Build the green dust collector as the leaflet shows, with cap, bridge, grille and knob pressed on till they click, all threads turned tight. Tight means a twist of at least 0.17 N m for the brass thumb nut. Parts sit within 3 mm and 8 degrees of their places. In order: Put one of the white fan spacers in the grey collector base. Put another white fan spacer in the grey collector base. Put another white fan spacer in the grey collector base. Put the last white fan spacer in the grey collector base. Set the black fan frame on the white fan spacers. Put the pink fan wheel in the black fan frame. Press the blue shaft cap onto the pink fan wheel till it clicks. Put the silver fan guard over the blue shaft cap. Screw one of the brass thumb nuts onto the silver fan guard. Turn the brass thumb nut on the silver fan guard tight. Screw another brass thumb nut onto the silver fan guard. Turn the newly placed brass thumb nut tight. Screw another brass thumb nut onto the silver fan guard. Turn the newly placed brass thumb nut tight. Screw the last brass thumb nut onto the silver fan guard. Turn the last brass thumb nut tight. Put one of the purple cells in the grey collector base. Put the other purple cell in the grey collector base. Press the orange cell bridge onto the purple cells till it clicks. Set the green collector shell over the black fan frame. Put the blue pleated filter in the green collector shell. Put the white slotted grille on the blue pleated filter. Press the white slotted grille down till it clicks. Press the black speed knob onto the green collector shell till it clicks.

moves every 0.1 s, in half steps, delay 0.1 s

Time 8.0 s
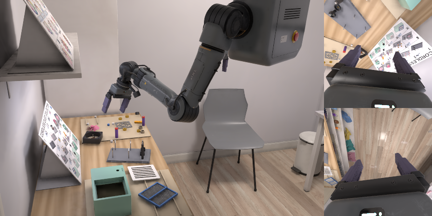C521 R587618703500600500581500558094e655526692 L446634586458591503433471432094e521605516

L494458572514510536500
L503460572516512532500
L513460574518514531500e461484482
L524468573518516531500e456478475
L534476568521518528500e460474478
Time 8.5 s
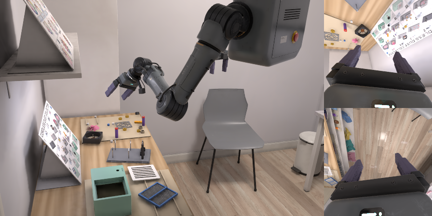C521 R587618703500600500581500558094e655527692 L447625604435574520436461434094e513601512

L546482564523522524500e465472475
L555490560521532523500e459466467
L553494556514546527500e448450459
L546500546500560527500e442438453
L538512530487564522500e445432454
